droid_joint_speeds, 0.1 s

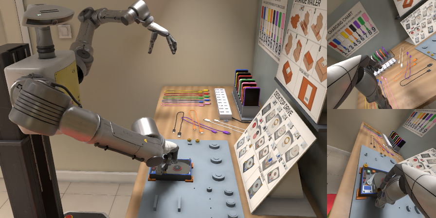R joints 89 81 -115 113 -54 18 136, 515 -217 52, 2 4 -100, 50 87 4, 1, tips 18 38 122, 19 62 124, 7 49 68, -11 47 60. L joints 61 119 -36 137 100 -65 47, 452 419 335, 0 0 -100, -100 0 0, 104, tips 9 10 133, 25 -112 135, 6 -113 135, -11 -113 131. Torso joints 643. Base. Camera 605 -1132 662, -9 92 -38, 100 9 -2

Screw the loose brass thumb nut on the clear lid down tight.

[-0.50, 0.01, 0.58, -0.17, 0.54, 0.50, -1.14, 0.99, 0.000, -0.025, 0.005, 0.000, 0.025, 0.006, 0.000, 0.000, 0.000, 0.000, 0.000, 0.000, 0.00, 0.00, 0.00, 0.01, -0.01, 0.01, 0.01, 0.00, 0.000, 0.000, 0.000, 0.000, 0.000, 0.000, 0.000, 0.000, 0.000, 0.000, 0.000, 0.000, 0.004, 0.000, 0.000, 0.00]
